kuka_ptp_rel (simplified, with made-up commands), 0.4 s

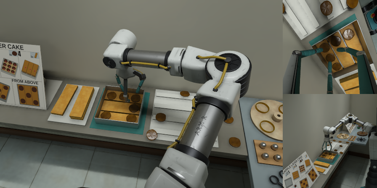R joints 110 30 -108 105 96 -76 -45, 615 -76 875, 6 -1 -100, -46 89 -3, 57, tips 0 -35 199, 30 17 199, -30 18 199. Torso joints 278. Base. Camera 8 -210 1610, 64 9 -77, 11 -99 -2

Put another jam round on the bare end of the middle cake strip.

PTP_REL {A1 1.19, A2 11.52, A3 -0.91, A4 8.28, A5 -0.21, A6 -1.64, A7 -3.32}
GRIP(58.0)
